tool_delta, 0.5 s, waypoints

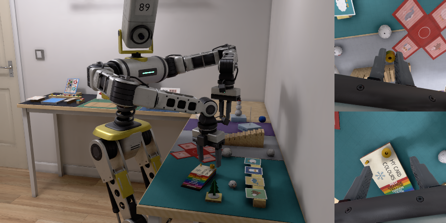R 155 450 1075, 9 99 9, 72 0 -69, 68. L 241 333 1274, 0 100 0, -83 0 55, 17. Base. Camera 512, 0 24 97, 100 0 0

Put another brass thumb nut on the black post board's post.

R412508494510559478518 L642503545500501507491 B500500500
